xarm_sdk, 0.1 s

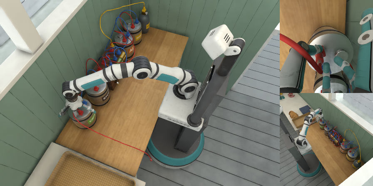R 661 389 231, 8 5 -100, 53 -85 0, 37, tips 0 -26 146, 103 -33 138, 16 22 147, -16 22 147, -112 -36 129. Base. Camera 62 758 1395, 20 -47 -86, -92 -38 0
arm.set_servo_cartesian([660.6, 388.7, 231.4, 179.9, -5.6, 31.8])
arm.set_gripper_position(201)
arm.move_thumb(0.0, -26.2, 146.4)
arm.move_index(102.7, -32.7, 137.8)
arm.move_middle(15.9, 21.8, 146.9)
arm.move_ring(-15.7, 21.7, 146.8)
arm.move_little(-111.9, -35.8, 129.5)
base.move(0.0, 0.0, 0.0)

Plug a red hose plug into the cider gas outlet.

arm.set_servo_cartesian([660.6, 388.8, 231.8, 179.9, -5.5, 31.7])
arm.move_thumb(0.0, -25.8, 146.6)
arm.move_index(102.5, -32.6, 138.0)
arm.move_middle(15.4, 21.5, 146.4)
arm.move_ring(-15.5, 21.7, 146.9)
arm.move_little(-112.6, -35.5, 129.1)
